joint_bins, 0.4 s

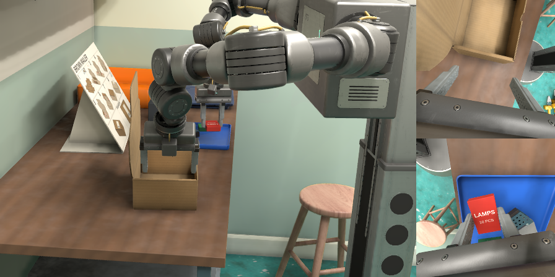R joints 96 59 -121 135 -69 -15 67, 342 -360 67, 0 0 -100, 100 9 0, 45. L joints 95 46 -106 110 -55 11 64, 489 205 136, -2 -42 -91, -100 4 0, 100. Torso joints 745. Base. Camera 521 1539 653, -8 -94 -32, -100 8 4

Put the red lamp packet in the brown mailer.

142 72 137 120 129 151 184 101 129 128 128 130 127 128 130 232 127 128 128 128
